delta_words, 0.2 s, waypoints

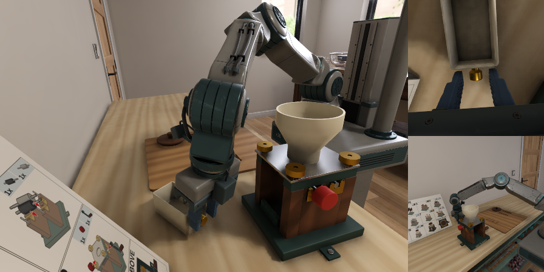R -18 301 325, -14 98 14, 69 0 72, 34. Base. Camera 342, -2 39 92, 100 6 0

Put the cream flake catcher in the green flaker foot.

R left 2 down 10 away 1 tipaway 0 B500500500
